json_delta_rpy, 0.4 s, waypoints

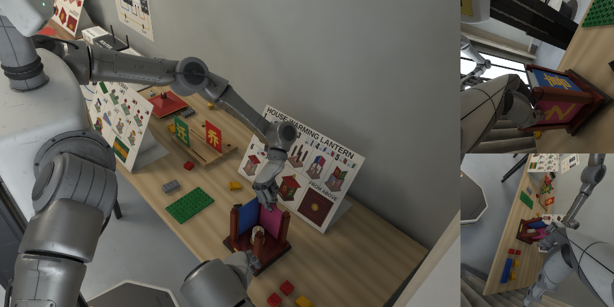R 289 -432 333, 42 -31 -85, 37 92 -15, 104, tips 9 -10 133, 25 112 135, 7 113 135, -11 113 131. L 561 -158 157, 2 -57 -82, 99 11 -6, 0, tips 17 -43 134, 18 -57 135, 7 -49 68, -11 -47 60. Base. Camera 61 -699 1031, 40 63 -67, 85 -53 1

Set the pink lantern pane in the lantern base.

{"right": {"position": {"x": 0.2, "y": 0.1, "z": 0.1}, "rotation": {"roll": -0.1, "pitch": 0.0, "yaw": 0.0}, "thumb": {"thumb_x": 0.0, "thumb_y": 0.1, "thumb_z": 0.0}, "index": {"index_x": 0.0, "index_y": -0.1, "index_z": 0.0}}, "left": {"position": {"x": -0.5, "y": -0.3, "z": -1.8}, "rotation": {"roll": 0.1, "pitch": 0.0, "yaw": 0.0}, "thumb": {"thumb_x": -0.2, "thumb_y": 2.3, "thumb_z": -1.0}, "index": {"index_x": -0.1, "index_y": -2.6, "index_z": -0.3}, "middle": {"middle_x": 0.0, "middle_y": 0.1, "middle_z": 0.2}, "ring": {"ring_x": 0.0, "ring_y": 0.6, "ring_z": 0.4}}}
